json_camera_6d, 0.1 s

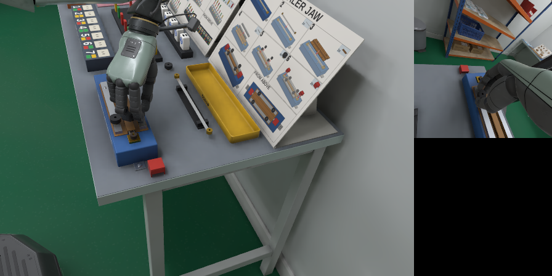R -150 -63 765, -5 74 68, -37 61 -70, 20, tips 20 37 148, 31 76 149, 8 76 150, -14 48 80. Base. Camera 1361, 7 -73 -68
{"arm": {"position": [-0.150, -0.063, 0.765], "rotation": [0.928, 0.287, -0.239, -0.370, 0.614, -0.697], "gripper": 0.020, "thumb": [0.020, 0.037, 0.148], "index": [0.031, 0.076, 0.149], "middle": [0.008, 0.076, 0.150], "ring": [-0.014, 0.048, 0.080]}, "base": [0.000, 0.000, 0.000]}

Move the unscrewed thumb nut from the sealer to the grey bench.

{"arm": {"position": [-0.151, -0.064, 0.764], "rotation": [0.916, 0.312, -0.250, -0.395, 0.606, -0.691], "gripper": 0.016, "thumb": [0.019, 0.038, 0.148], "index": [0.031, 0.073, 0.150], "middle": [0.009, 0.076, 0.150], "ring": [-0.014, 0.048, 0.079]}, "base": [0.000, 0.000, 0.000]}
